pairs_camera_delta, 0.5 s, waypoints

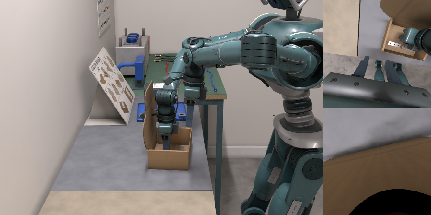R 18 162 1644, 1 94 33, 13 -33 94, 40. L 91 40 1449, -7 94 34, 11 -33 94, 45. Base. Camera 727, -2 -94 -34

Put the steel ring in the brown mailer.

R: position x=+0 y=+4 z=+2 rotation rx=+0.0 ry=+0.0 rz=+0.1 grip=+11 | L: position x=+0 y=+0 z=+0 | base forward=+0 left=+0 turn_left=+0.0
